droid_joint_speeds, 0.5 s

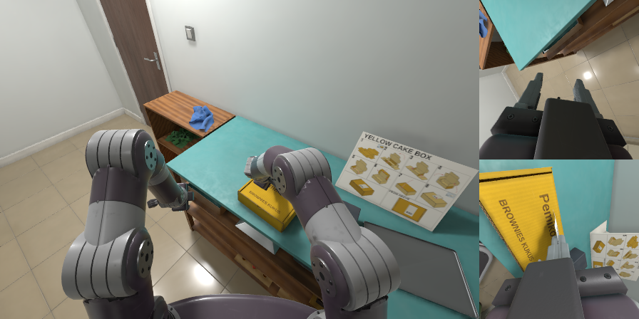R joints -20 32 33 75 -59 37 19, 581 -118 982, 45 -38 -81, 61 -52 59, 0. L joints 5 27 21 118 4 -20 -92, 501 236 958, 56 8 -83, -82 -11 -56, 60. Torso joints 751. Base. Camera 28 4 1632, 72 2 -69, 3 -100 0

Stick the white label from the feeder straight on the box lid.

[-0.12, 0.06, 0.16, -0.04, -0.14, -0.02, 0.30, 1.00, 0.00, 0.01, 0.00, -0.01, 0.00, 0.01, 0.00, 0.36, 0.000, 0.000, 0.000, 0.000]
